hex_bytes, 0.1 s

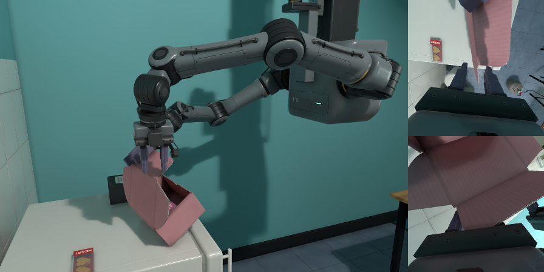R -222 275 885, -49 42 -76, 71 -31 -63, 40. L -137 257 765, -6 98 17, 95 0 30, 40. Camera 1355, 0 22 97, 100 2 0

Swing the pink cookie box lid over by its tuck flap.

95D8178087069066449327FC80A7FF800800801942
